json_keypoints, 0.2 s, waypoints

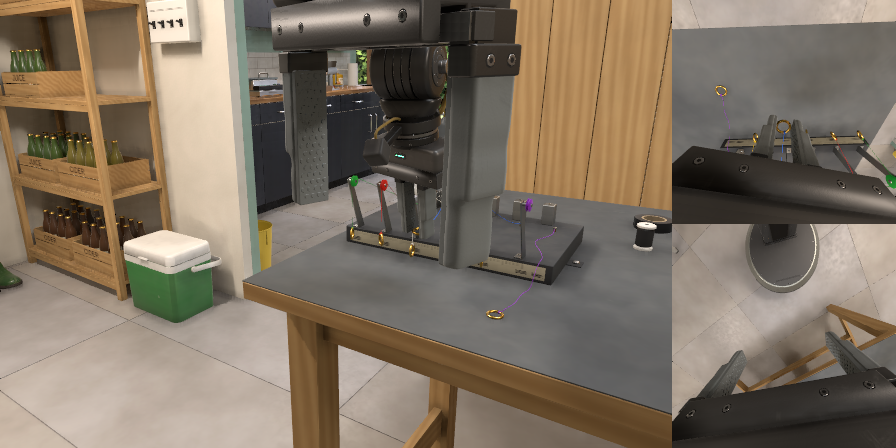R 311 -61 1091, 0 0 -100, 0 100 0, 110. L 616 231 946, 17 7 -98, -11 99 5, 21. Base. Camera 159 -255 1159, 53 79 -30, 83 -56 -2
{"right": {"points": [310.8, -61.1, 1211.2, 310.8, -126.1, 1091.1, 311.0, 3.9, 1091.2]}, "left": {"points": [595.2, 222.6, 1063.6, 613.5, 250.9, 946.7, 618.1, 210.4, 944.7]}, "base": [0.0, 0.0, 0.000]}

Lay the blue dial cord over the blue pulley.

{"right": {"points": [311.2, -61.0, 1211.0, 311.1, -126.0, 1091.0, 311.3, 4.0, 1091.0]}, "left": {"points": [617.7, 222.7, 1029.2, 644.6, 251.3, 914.5, 648.6, 216.7, 912.1]}}
